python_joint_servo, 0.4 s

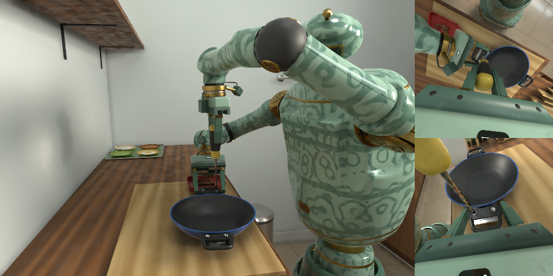R joints 59 54 -61 125 -108 52 -38, 442 -67 71, 14 81 -57, 98 -18 -1, 71. L joints 133 3 -97 91 -90 101 -120, 424 -59 232, -2 -1 -100, -12 99 -1, 29. Torso joints 223. Base. Camera 621 698 384, -22 -96 -19, -97 22 -1
right.servo_j([1.034, 0.945, -1.066, 2.184, -1.889, 0.901, -0.659])
right.gripper.move(0.071)
left.servo_j([2.325, 0.049, -1.699, 1.585, -1.574, 1.765, -2.091])
left.gripper.move(0.029)
torso.move(0.223)
base.move(0.000, 0.000, 0.000)

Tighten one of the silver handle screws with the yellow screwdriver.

right.servo_j([1.034, 0.945, -1.066, 2.183, -1.888, 0.901, -0.660])
right.gripper.move(0.061)
left.servo_j([2.323, 0.047, -1.702, 1.582, -1.574, 1.763, -2.712])
left.gripper.move(0.019)
